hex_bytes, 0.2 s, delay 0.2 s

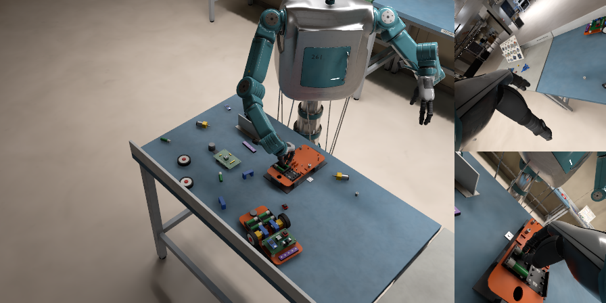R 237 1329 1318, 4 100 1, 73 -3 69, 1, tips 15 40 124, 23 55 125, 6 56 125. L 717 1062 1321, 0 100 0, -5 0 100, 96, tips 15 12 123, 21 -106 124, 4 -106 125. Base. Camera 1389, 0 69 72, 100 0 0

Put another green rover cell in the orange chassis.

7FD80875E800800800FAC7F67BD80E80381980580181E80E800800800800800800000800800800800800800800800800800800800
